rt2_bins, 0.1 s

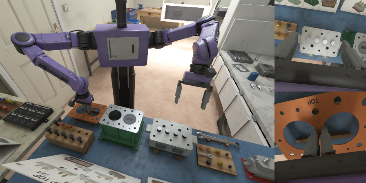R 345 -256 71, 1 0 -100, -37 -93 0, 9. L 607 233 340, 42 -19 -89, -42 -91 0, 94. Base. Camera 928 -45 701, -75 14 -65, 15 99 3

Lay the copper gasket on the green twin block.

0 128 128 136 128 128 141 255 128 128 128 128 128 128 0 128 128 128
